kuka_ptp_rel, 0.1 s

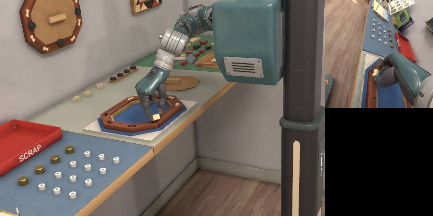R joints 78 25 -93 134 49 -66 46, 318 117 54, 3 -2 -100, 37 93 0, 10, tips 15 28 125, 16 63 126, 7 44 63, -10 41 57, -22 41 51. Torso joints 675. Base. Camera -379 1159 577, 50 -78 -38, -86 -50 -9

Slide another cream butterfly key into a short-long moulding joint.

PTP_REL {A1 1.39, A2 -3.20, A3 -2.25, A4 1.09, A5 -3.71, A6 -4.78, A7 1.76}
GRIP(0.0)
